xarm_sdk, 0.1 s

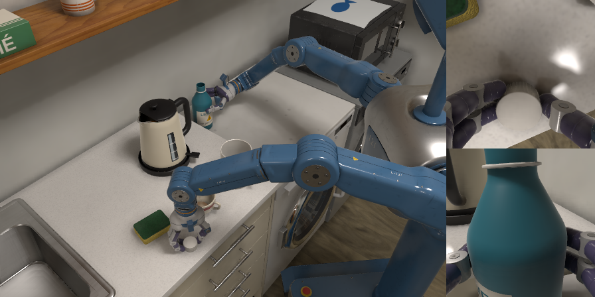R 628 -547 104, 84 52 -11, 53 -85 -1, 71, tips 0 -46 145, 12 42 146, -12 42 147. L 684 76 78, -1 0 -100, -97 -23 1, 30, tips 0 24 145, 12 -21 146, -12 -25 146. Camera 633 733 1015, -5 -74 -67, -100 7 -1
right.set_servo_cartesian([627.9, -546.6, 103.9, -176.3, -83.5, 28.0])
right.set_gripper_position(477)
right.move_thumb(0.0, -45.8, 145.2)
right.move_index(11.5, 42.2, 146.5)
right.move_middle(-11.5, 41.9, 146.6)
left.set_servo_cartesian([684.3, 76.0, 77.8, 179.6, 0.0, -76.5])
left.set_gripper_position(199)
left.move_thumb(0.0, 23.8, 145.2)
left.move_index(11.5, -20.9, 145.8)
left.move_middle(-11.5, -24.8, 146.4)

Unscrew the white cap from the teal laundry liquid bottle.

right.set_servo_cartesian([627.5, -546.3, 104.4, -176.3, -83.5, 28.0])
right.set_gripper_position(378)
right.move_thumb(0.0, -12.2, 138.6)
right.move_index(11.5, 15.9, 141.5)
right.move_middle(-11.5, 13.6, 140.9)
left.set_servo_cartesian([684.2, 76.4, 78.1, 179.7, -0.1, -76.5])
left.set_gripper_position(96)
left.move_thumb(0.0, 3.4, 137.9)
left.move_index(11.5, -8.8, 141.8)
left.move_middle(-11.5, -3.9, 139.4)
